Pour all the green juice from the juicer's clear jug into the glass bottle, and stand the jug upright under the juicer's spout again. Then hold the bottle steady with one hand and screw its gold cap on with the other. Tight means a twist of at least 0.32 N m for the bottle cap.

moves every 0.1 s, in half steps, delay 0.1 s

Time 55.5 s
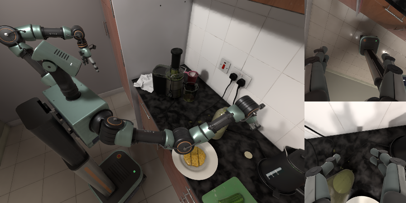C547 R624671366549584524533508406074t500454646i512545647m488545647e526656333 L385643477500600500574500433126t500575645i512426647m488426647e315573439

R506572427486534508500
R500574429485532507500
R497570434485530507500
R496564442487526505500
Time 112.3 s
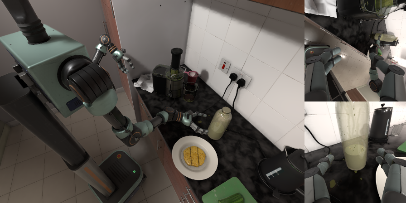C547 R572691380596519479479501402106t500437645i512561647m488560647e464649341 L453645467558575467564434461069t500544645i512457647m488457647e374646438

hold
hold
hold
hold
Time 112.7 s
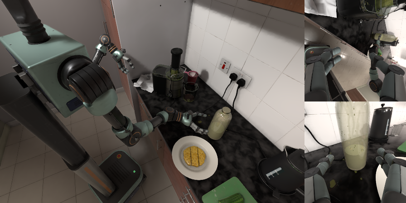C547 R572691380596519479479501402106t500437645i512561647m488560647e464649341 L453645467558575467564434461069t500544645i512457647m488457647e374646438

hold
hold
hold
hold
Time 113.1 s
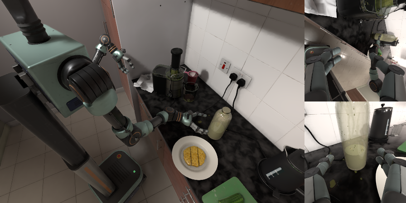C547 R572691380596519479479501402106t500437645i512561647m488560647e464649341 L453645467558575467564434461069t500544645i512457647m488457647e374646438

done
